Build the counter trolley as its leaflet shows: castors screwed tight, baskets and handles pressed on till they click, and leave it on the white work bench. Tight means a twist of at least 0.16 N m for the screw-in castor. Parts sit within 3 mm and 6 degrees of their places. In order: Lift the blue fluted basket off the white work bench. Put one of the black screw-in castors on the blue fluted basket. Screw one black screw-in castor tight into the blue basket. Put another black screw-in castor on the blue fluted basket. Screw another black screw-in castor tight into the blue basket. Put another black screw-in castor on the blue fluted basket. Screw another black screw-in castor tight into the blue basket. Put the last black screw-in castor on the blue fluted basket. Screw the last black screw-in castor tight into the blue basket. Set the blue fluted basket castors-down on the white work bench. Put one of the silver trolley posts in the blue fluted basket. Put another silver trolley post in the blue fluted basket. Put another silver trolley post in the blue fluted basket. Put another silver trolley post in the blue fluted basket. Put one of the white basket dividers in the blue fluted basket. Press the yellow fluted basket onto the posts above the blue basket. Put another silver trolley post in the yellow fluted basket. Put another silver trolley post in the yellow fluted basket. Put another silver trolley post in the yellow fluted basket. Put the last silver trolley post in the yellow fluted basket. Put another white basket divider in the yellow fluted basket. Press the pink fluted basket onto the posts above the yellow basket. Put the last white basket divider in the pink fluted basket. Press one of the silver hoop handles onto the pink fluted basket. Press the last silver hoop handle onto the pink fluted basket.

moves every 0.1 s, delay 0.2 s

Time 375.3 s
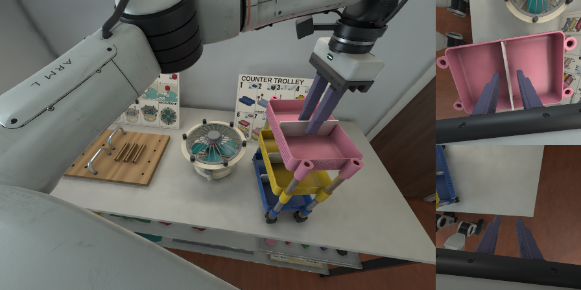C548 R635567296500600500598500478032e625513223 L554568330500600499496501600036e482514312 E523548

L465483504499494501500
L452499507497492500500
L448508508497491500500
L448513507497490501500
L449515506496489502500e451507514
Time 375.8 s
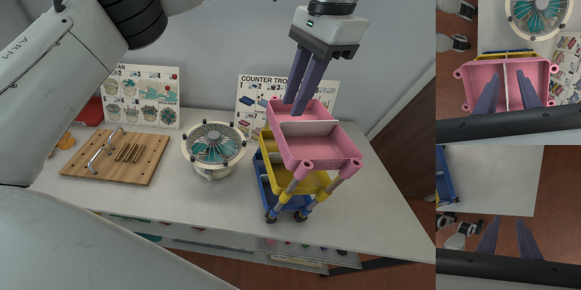C548 R635567296500600500598500478032e625513223 L539558332500600498486502599036e470508317 E523548

L449517506496489502500e452508510
L449518506496489502500e452510507
L449519506496489502500
L450519506496489502500
L451519506496488503500
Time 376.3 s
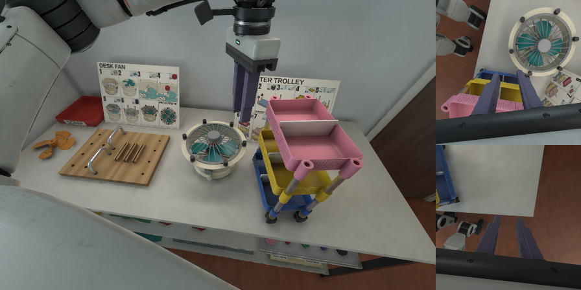C548 R635566296500600500598500478032e625513223 L510566335500600492466508594036e442512324 E523548

L451519506496488503500
L451520506496488503500
L450520506496488503500
L451520506496488503500
L451520506496488504500e467509486
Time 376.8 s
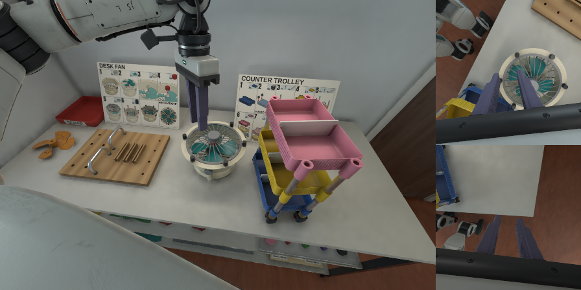C548 R635567296500600500598500478032e625513223 L483577339498599484445512583036e417520322 E523548

L451520506497488504500
L452519506497488504500
L452521506496488504500
L452521506497488504500
L451520506497488504500
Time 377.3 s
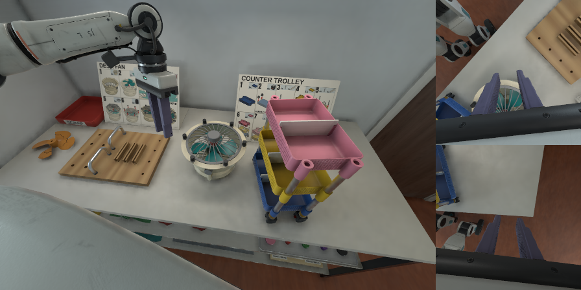C548 R635566296500600500598500478032e625513223 L456588342497597477427514567036e399526314 E523548

L451519506497488504500
L452520506497488504500
L452520506497489505500
L451521506497489505500
L451521506498489505500
